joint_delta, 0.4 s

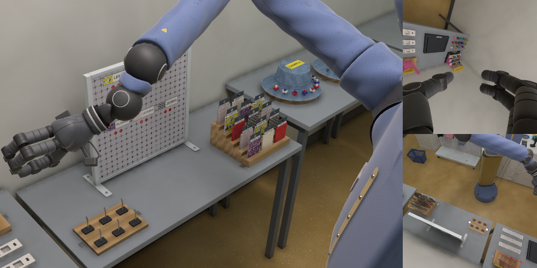R joints 115 25 -112 116 -26 -31 94, 838 171 1417, 68 59 -45, -12 69 72, 56, tips 0 -47 174, 15 32 161, -15 32 161. Torso joints 914. Base. Camera 221 834 2076, 26 -79 -56, -94 -34 5

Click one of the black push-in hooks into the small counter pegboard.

R401516476505566291568480t500517484i500496499m500496499 B500500500
